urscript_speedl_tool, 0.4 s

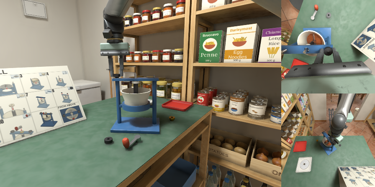R -100 58 630, 0 100 0, -100 0 3, 29. Base. Camera 292, 0 22 97, 100 2 0

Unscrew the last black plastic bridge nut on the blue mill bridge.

speedl(in_tool([0.000, 0.000, 0.000, 0.00, 0.00, -2.04]), a=5)
rq_move(255)
set_base([0.000, 0.000, 0.000])
